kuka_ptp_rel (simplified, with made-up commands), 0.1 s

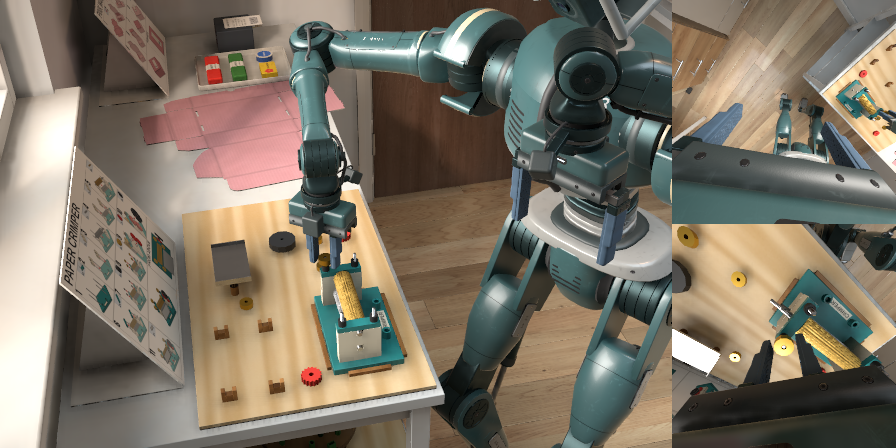R joints 77 70 -95 123 -103 78 -147, 361 -284 129, 1 0 -100, -36 93 0, 32. L joints 138 44 -107 96 -55 104 -129, 405 217 478, 0 0 -100, 0 -100 0, 110. Torso joints 416. Base. Camera 1103 657 1065, -51 -63 -58, -75 66 -4

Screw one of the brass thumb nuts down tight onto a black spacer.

R: PTP_REL {A1 -0.08, A2 0.05, A3 0.05, A4 0.01, A5 0.05, A6 0.01, A7 -2.58}
